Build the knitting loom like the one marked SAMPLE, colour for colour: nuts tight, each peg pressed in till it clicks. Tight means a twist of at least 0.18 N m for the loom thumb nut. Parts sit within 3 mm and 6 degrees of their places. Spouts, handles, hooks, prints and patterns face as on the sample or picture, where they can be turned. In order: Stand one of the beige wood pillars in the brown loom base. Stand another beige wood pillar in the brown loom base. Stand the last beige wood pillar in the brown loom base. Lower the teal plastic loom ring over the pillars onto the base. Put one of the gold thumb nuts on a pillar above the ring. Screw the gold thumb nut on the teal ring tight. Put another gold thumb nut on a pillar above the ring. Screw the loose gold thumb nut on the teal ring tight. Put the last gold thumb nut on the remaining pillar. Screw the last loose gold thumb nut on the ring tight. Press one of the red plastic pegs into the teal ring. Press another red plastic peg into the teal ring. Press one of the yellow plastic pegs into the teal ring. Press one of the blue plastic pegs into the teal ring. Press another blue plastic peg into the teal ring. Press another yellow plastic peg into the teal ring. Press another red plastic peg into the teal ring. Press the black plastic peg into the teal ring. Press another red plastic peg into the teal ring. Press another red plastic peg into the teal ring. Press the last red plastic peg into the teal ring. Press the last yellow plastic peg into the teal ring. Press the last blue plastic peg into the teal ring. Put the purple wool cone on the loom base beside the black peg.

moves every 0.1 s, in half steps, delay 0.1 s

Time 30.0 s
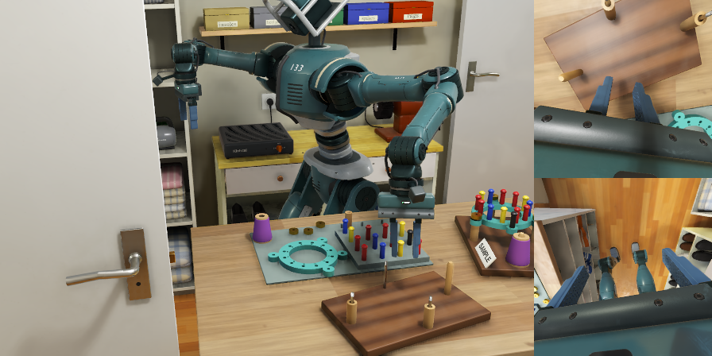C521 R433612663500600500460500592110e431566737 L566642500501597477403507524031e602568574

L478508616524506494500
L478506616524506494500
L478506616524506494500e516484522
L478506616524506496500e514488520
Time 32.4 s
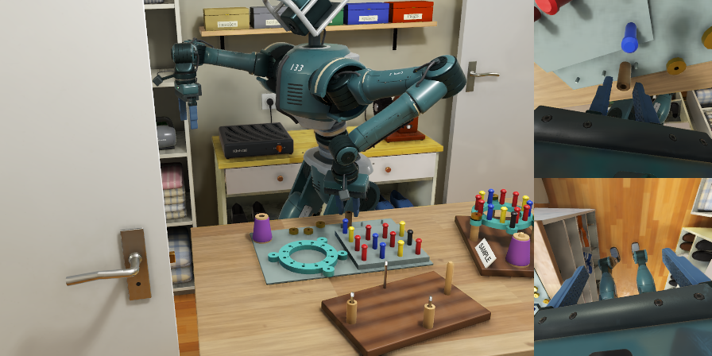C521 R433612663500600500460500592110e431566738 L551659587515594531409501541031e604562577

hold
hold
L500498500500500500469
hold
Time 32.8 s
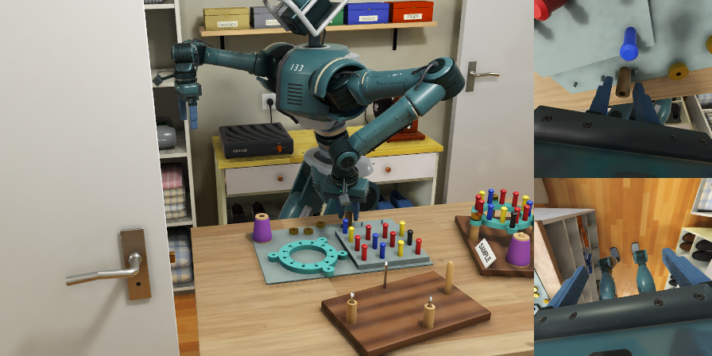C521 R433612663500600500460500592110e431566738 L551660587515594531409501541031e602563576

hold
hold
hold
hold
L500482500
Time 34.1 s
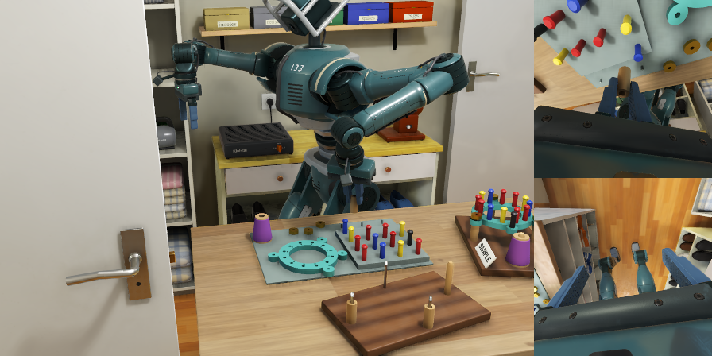C521 R433612663500600500460500592110e431566737 L552642569518594529413501549017e607562581

L512486388498516498500
L512488388498514498500
L510488388498514498500e464530462
L512488388498516500500e462534462
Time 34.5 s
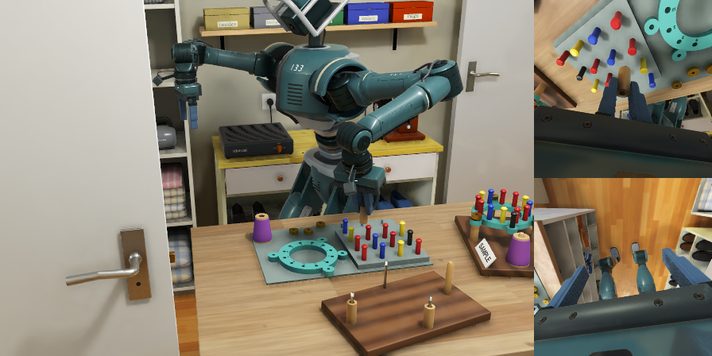C521 R433612663500600500460500592110e431566738 L554639546521594527419502558017e601565574

L512486388500516500500e454534460
L512488388500516498500e446540458
L510488388498516498500
L510488392498516498500
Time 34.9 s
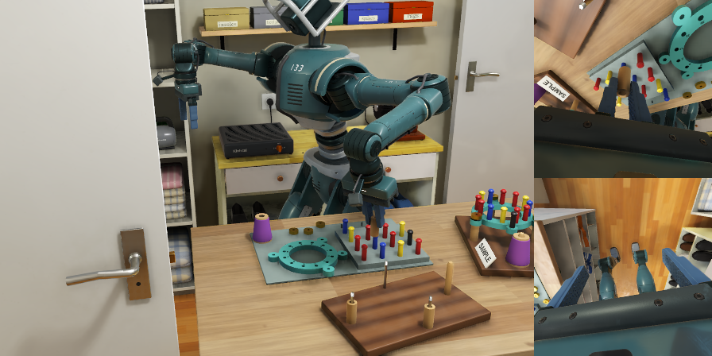C521 R433612663500600500460500592110e431566738 L557636523525593526425501567017e592572566

L510494404498514498500
L506510434
L504522464498504498500
L502518486
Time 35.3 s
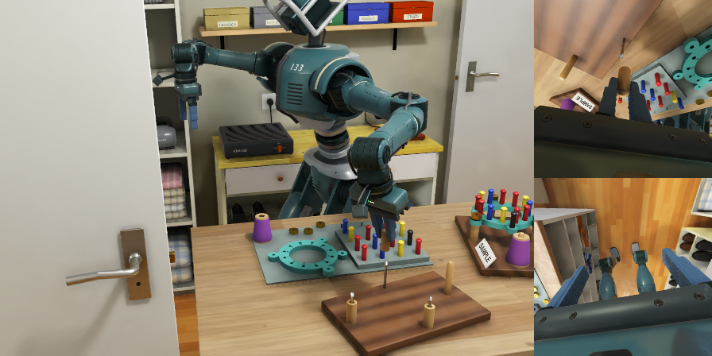C521 R433612663500600500460500592110e431566738 L558635505527593524431501573017e578581559

hold
hold
hold
L500508498
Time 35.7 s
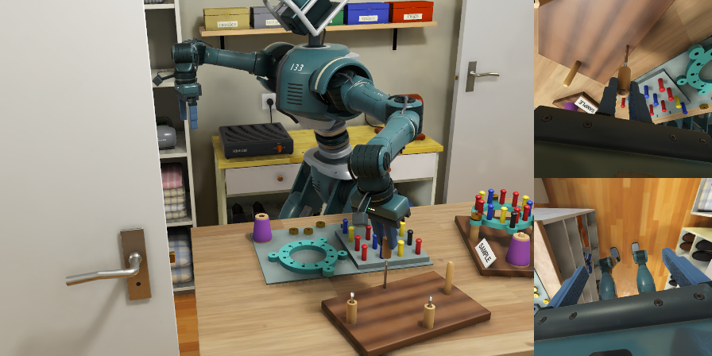C521 R433612663500600500460500592110e431566738 L558637503528593523432502573017e576582558

L500514498
L500518500
L500520500
L500530500
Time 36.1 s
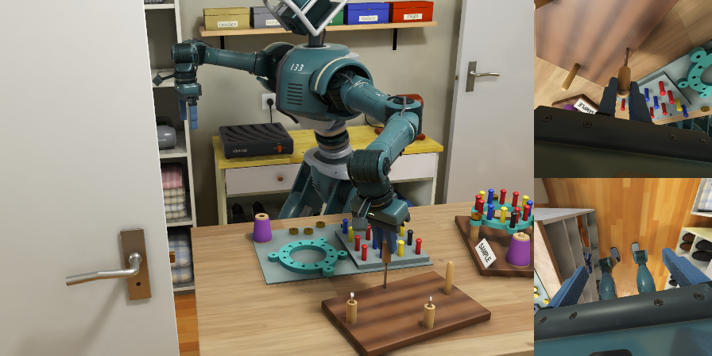C521 R433612663500600500460500592110e430566738 L558640503528593523432503573017e576583558

L500544500
L500556500
L500558500
L498552500500502500500
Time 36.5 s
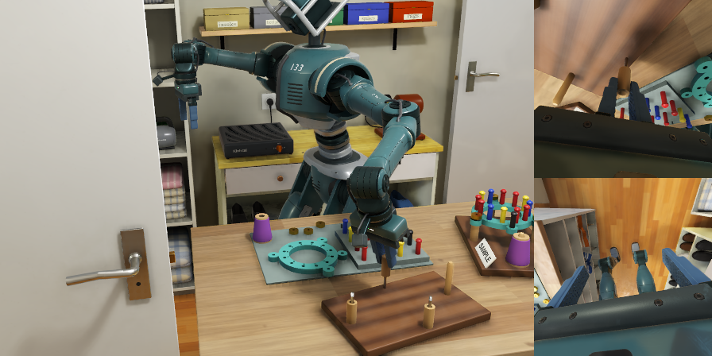C521 R433612663500600500460500592110e430566738 L559650503528593523432502573017e574584558

L500540498
L500522500
L500508500
hold
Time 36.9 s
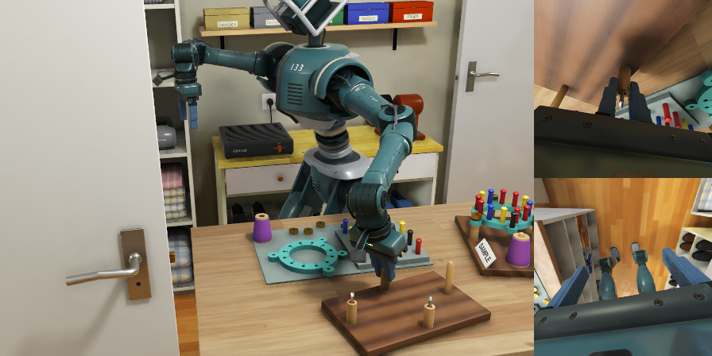C521 R433612663500600500460500592110e430566738 L559657503528593523433502574017e572587557

hold
L500500498500500500510
hold
L500500500
hold
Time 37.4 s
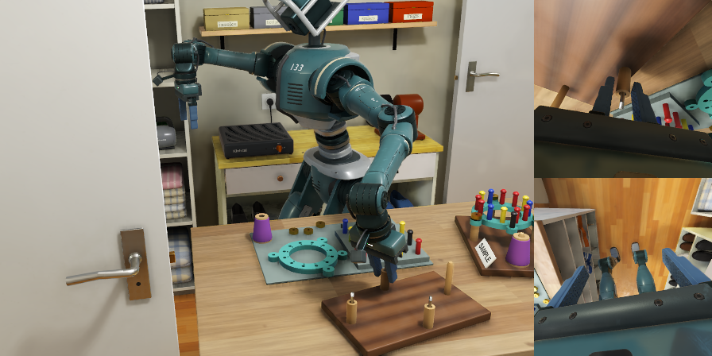C521 R433612663500600500460500592110e430566738 L559657503528593523433502574027e572587557

L500492500
L500476500
L498452502500500500512
L494428506498500502500
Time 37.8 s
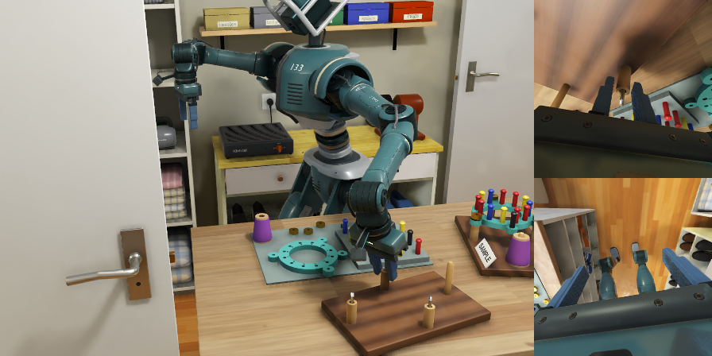C521 R433612663500600500460500592110e430566738 L559655503528593523433502574027e573586557

L482420518496500504500
L462430540494502508500
L444456560494504510500
L436490570492504512500
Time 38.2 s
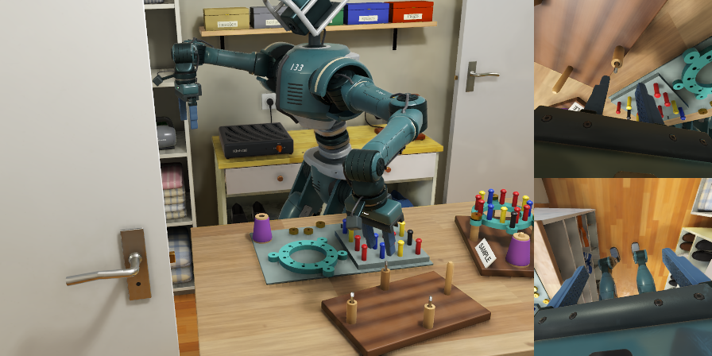C521 R433612663500600500460500592110e430566737 L554640507525595520433502574039e580580560

L430516576492504512500
L430530578494504512500
L428532578494504512500
L428530576492504512500
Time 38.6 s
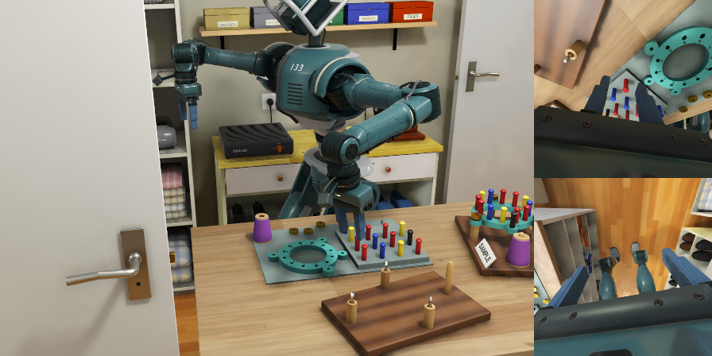C521 R433612663500600500460500592110e430566737 L541641522518597513436502577039e587574563

L428530576492504512500e502508500
L430530576492504510500
L428530576492504512500
L430530576492504512500
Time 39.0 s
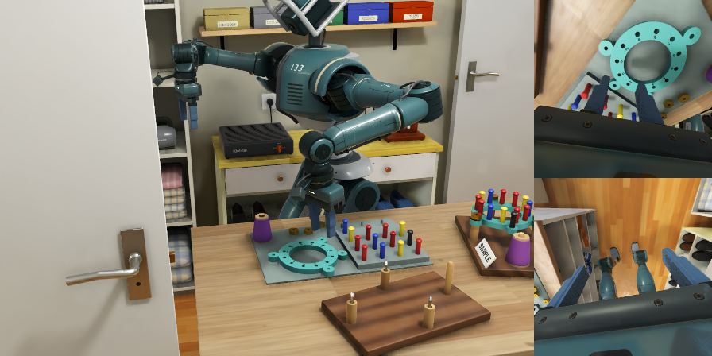C521 R433612663500600500460500592110e431566737 L526647538510599506438501578039e588575563

L436534570492504510500
L444544558494504510500
L462548542496502508500
L480544522
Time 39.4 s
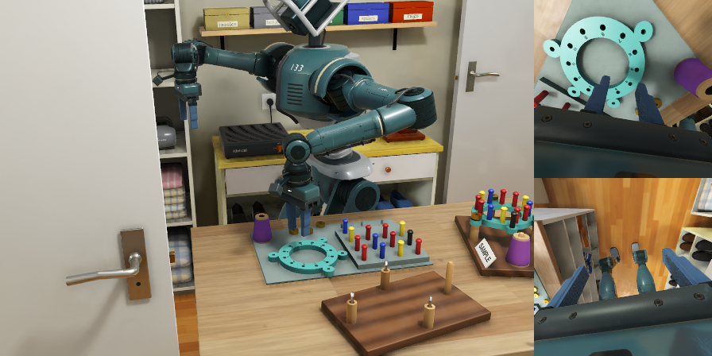C521 R433612663500600500460500592110e431566737 L512654552503600501440501580039e583578561

L494530506
L498516500
hold
hold
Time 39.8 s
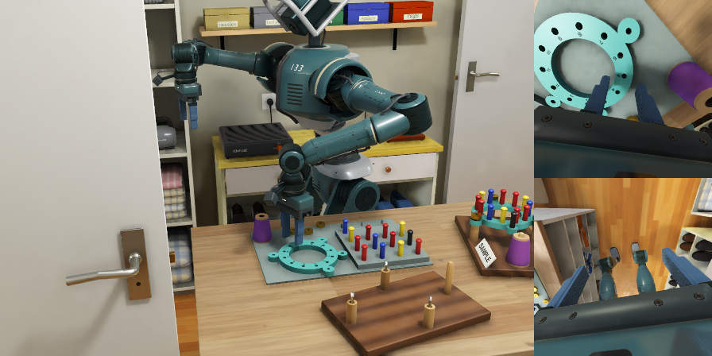C521 R433612663500600500460500592110e431566737 L510661555501600500441501580039e581581560

hold
L502510500
L502522500
L502528500
L500526500
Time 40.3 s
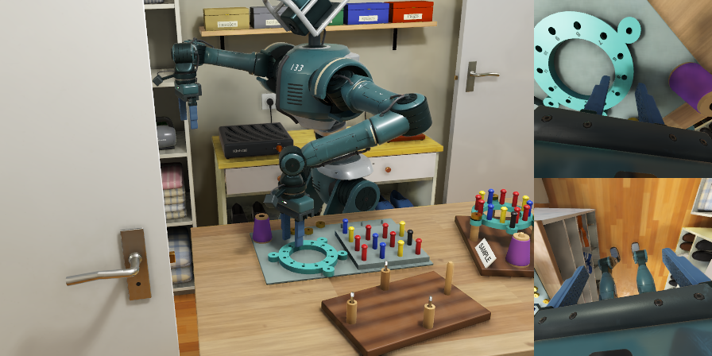C521 R433612663500600500460500592110e431566737 L510663555501600500441501580039e580581560

hold
L500506500
hold
L500500500500500500461
hold
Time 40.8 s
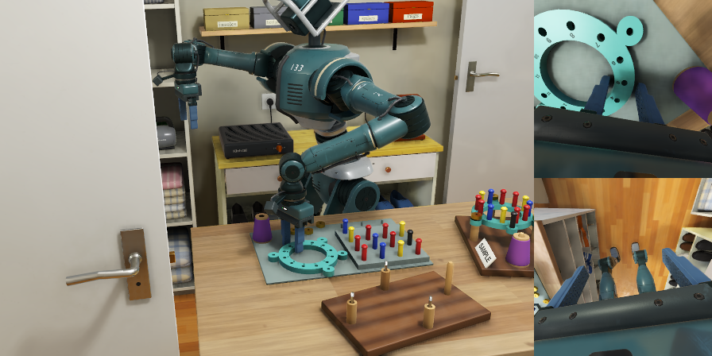C521 R433612663500600500460500592110e431566738 L510667556501600500441501580039e579582559

hold
hold
hold
hold
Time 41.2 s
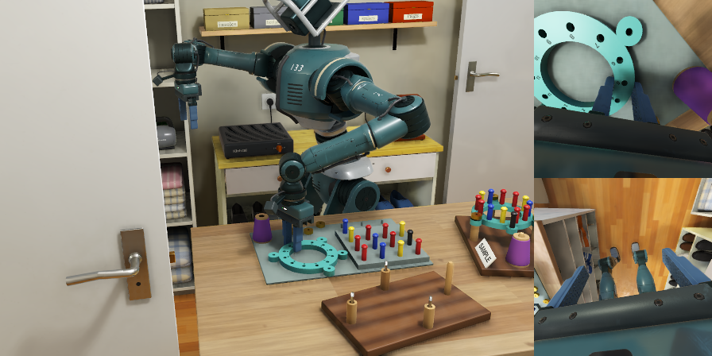C521 R433612663500600500460500592110e431566738 L510667556501600500441501581027e579582559

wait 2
L500484500
L500464498
L502436494
L504416490498498500500
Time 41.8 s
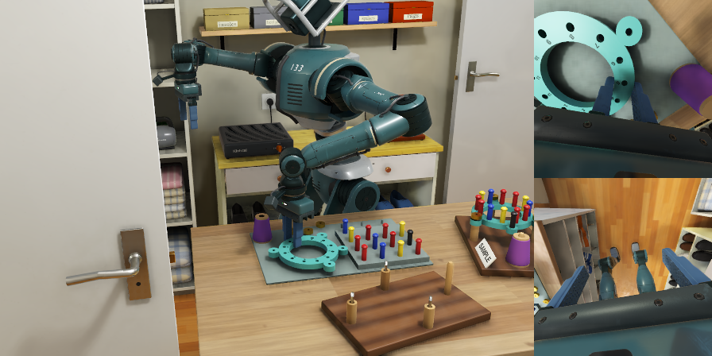C521 R433612663500600500460500592110e431566737 L510662555501600500441500580026e580581560

L514410472498492498500
L524418452500488498500
L536440430500486500500
L542464414500486500500
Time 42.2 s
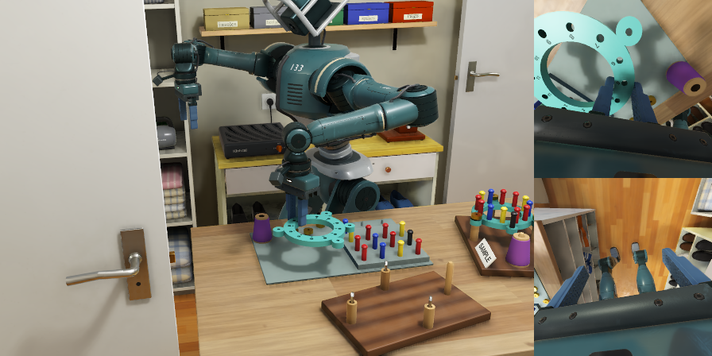C521 R433612663500600500460500592110e431566737 L513645548501600500436501577026e585576562

L546482408500486500500
L546490406500486500500
L548494404498486500500
L548494404498486498500
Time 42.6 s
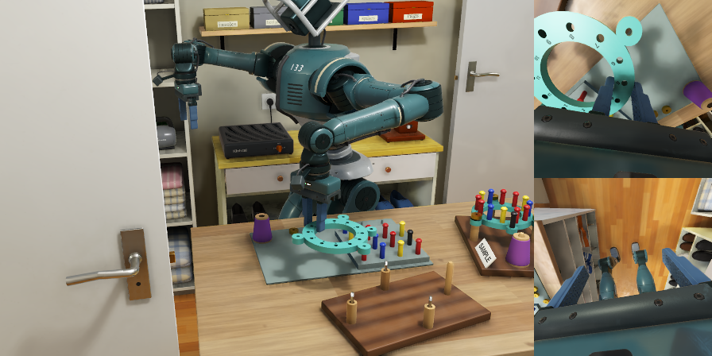C521 R433612663500600500460500592110e431566738 L522641531501600500429500570026e588574564

L546494404498486498500
L546494404498486500500
L546494406498486500500
L546492404498486498500
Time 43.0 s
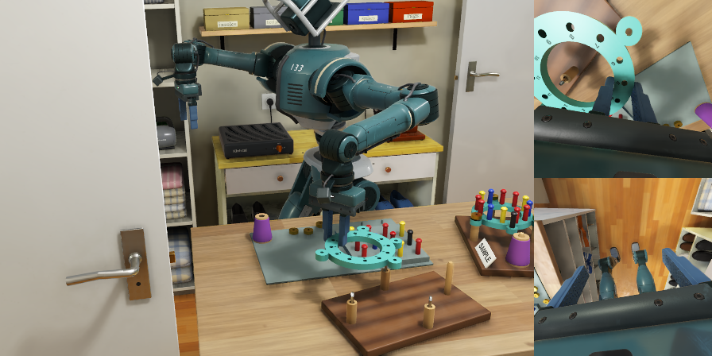C521 R433612663500600500460500592110e431566738 L533640508501600500421501562026e586576562

L542494410498486498500
L538500422498488500500
L526512446498492500500
L512522472498496498500
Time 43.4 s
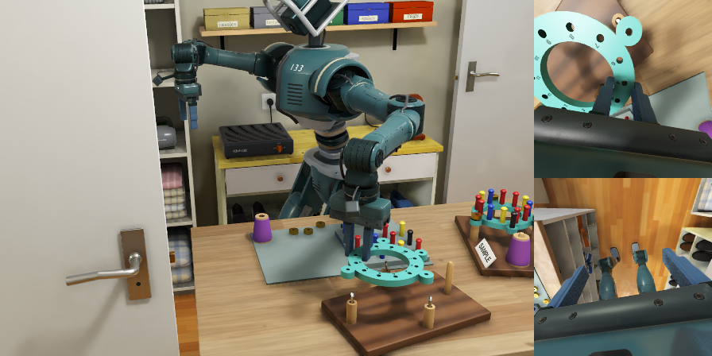C521 R433612663500600500460500592110e431566738 L541639493501600500416501555026e577582558

L502518490
hold
hold
L500498500
hold
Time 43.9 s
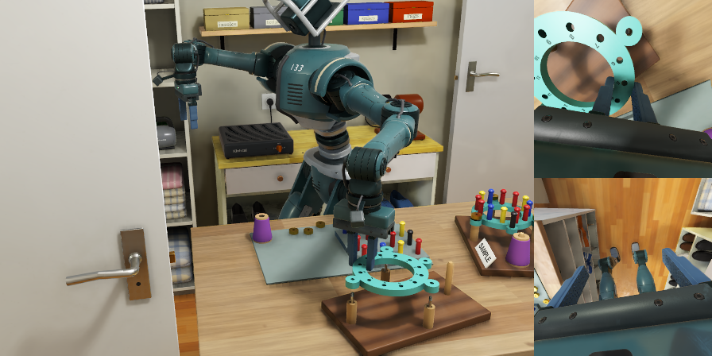C521 R433612663500600500460500592110e431566738 L542642489502600500415502553026e573584557

L500502500
L500506500
L502510500
L500514500
L500518500
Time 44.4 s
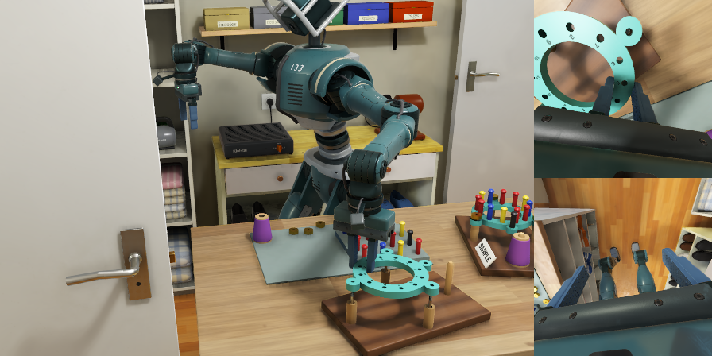C521 R433612663500600500460500592110e431566737 L542644489502600500415502553026e573585557

L500520500
L500520500
L500520502
L500522500500500500500
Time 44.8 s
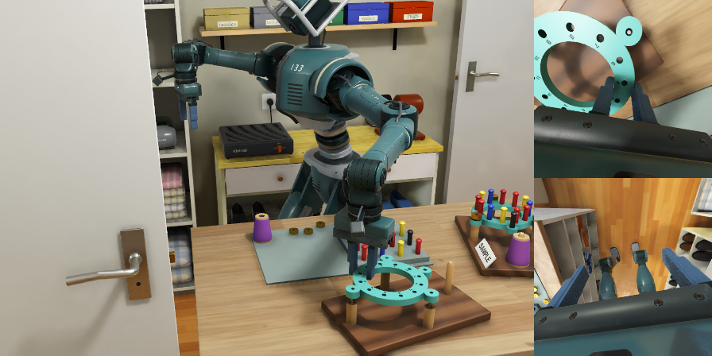C521 R433612663500600500460500592110e431566737 L542648489502600500415502553026e573585557

L500520500
L498512500
L500504500
hold
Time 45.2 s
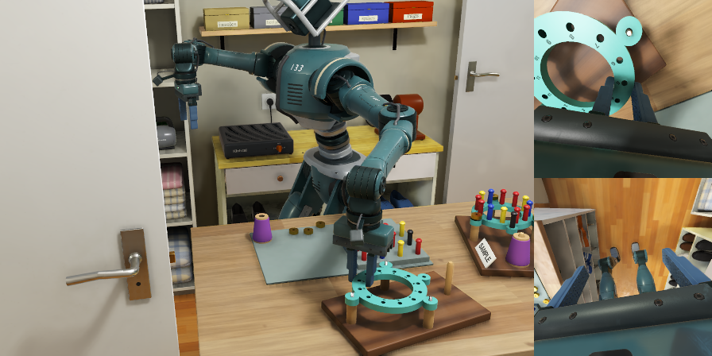C521 R433612663500600500460500592110e431566737 L542652489502600500415501553026e572587557

hold
L504498508
L506498516500504500500
L508498526500508500500
L514500538502508498500
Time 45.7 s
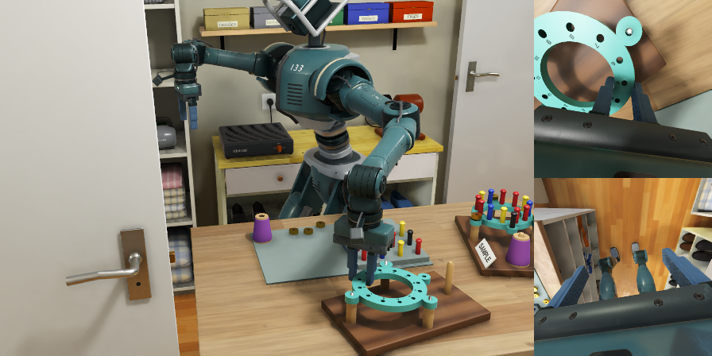C521 R433612663500600500460500592110e431566738 L543652490501600499416501555027e574585558

L518500544502508498500
L520500546502508498500
L522500550502508496500e542466520
L522500552502508496500e540468522
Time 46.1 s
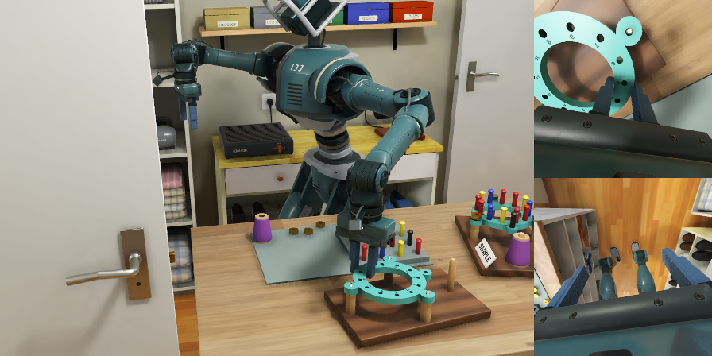C521 R433612663500600500460500592110e431566738 L545652498501600499421501562026e582578561

L522500552504506498500e536470522
L520500550504506498500e530470520
L518500546504506498500e526476518
L518500542502504498500
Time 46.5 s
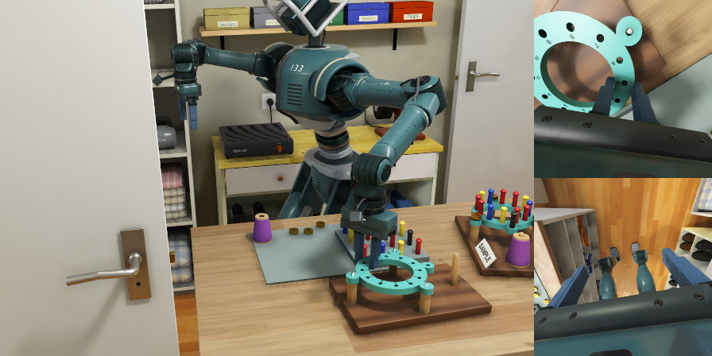C521 R433612663500600500460500592110e431566737 L548652507501600499427501568026e590572565

L516500534502504498500
L514500528
L508500518
hold
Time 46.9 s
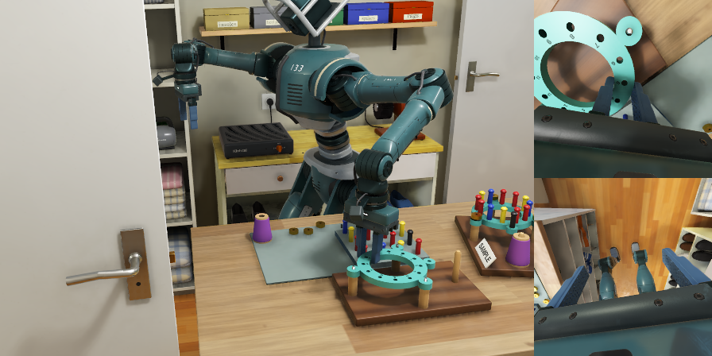C521 R433612663500600500460500592110e431566737 L550651512501600499430501571027e594568568

hold
L502500504502496498511
L500496502
L498480498
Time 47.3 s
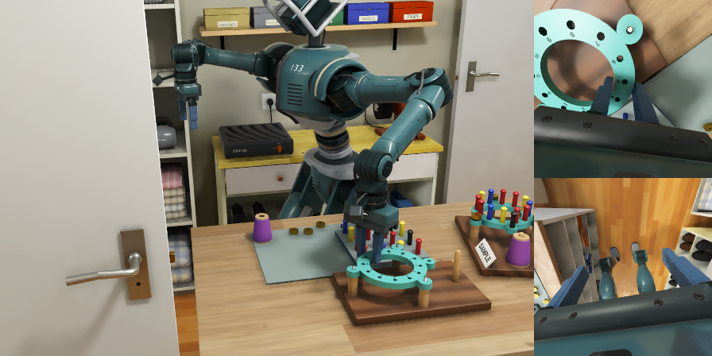C521 R433612663500600500460500592110e431566737 L551651513502600500430501571034e594568568

L498466504502498500500
L492462534504500498500
L482470568506500496500
L474486594506502494500
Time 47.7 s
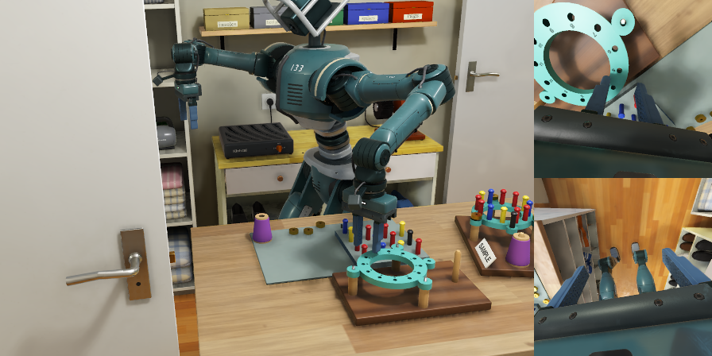C521 R433612663500600500460500592110e431566737 L549645517503600501429501570037e595566569

L472502606506502492500
L470510612508502492500e514488514
L472510610508502492500
L470510612508502492500
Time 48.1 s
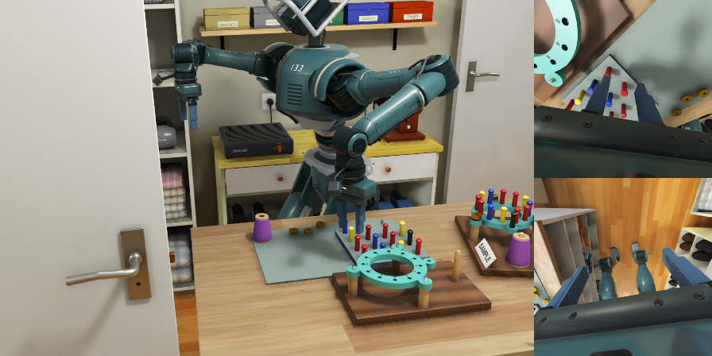C521 R433612663500600500460500592110e431566737 L543645539508600505430502571037e598561573

L472510612508502492500
L470510612510502492500
L470510612510500494500
L470512610508500494500
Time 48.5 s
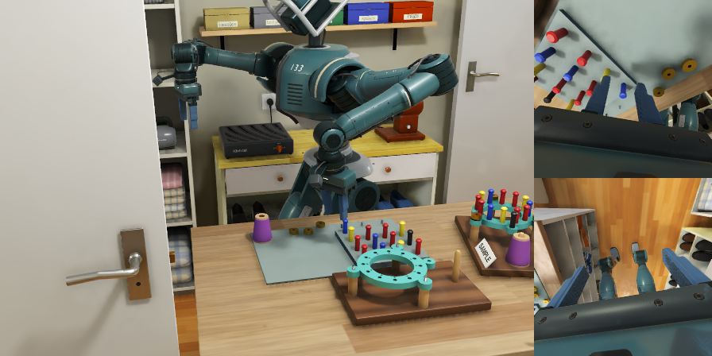C521 R433612663500600500460500592110e431566737 L537647562513599510431502572037e597560572

L472516606508502494500e476534474
L476536592508502494500
L482554570506500494500
L490556542504500496500
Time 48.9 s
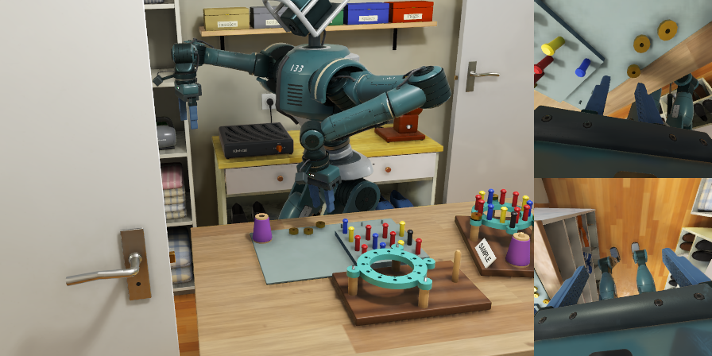C521 R433612663500600500460500592110e431566737 L532652583517597515432501573037e592567567

L494544518
L498526504
hold
hold
